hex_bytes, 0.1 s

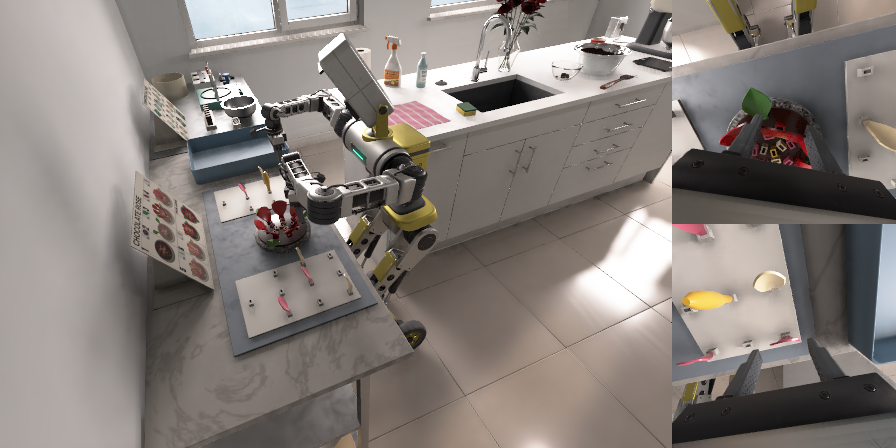R -289 775 1373, 0 100 0, -37 0 93, 64. L -158 788 993, 5 100 0, -6 1 -100, 58. Base. Camera 895, -3 65 76, 100 5 0

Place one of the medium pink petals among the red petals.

7FF8008338008008006BD80A803811800800800821800800800
